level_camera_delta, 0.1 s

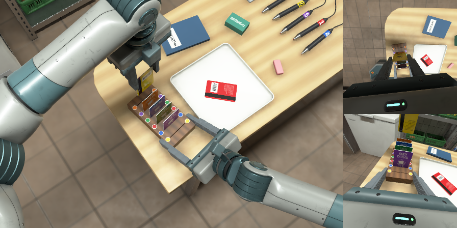R 21 911 293, -60 53 60, 71 0 71, 88. L -59 746 374, 0 100 1, 71 0 70, 53. Camera 936, 0 94 35, 100 0 0

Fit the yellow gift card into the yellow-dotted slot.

R500500500500500500494 L532487467499500500494
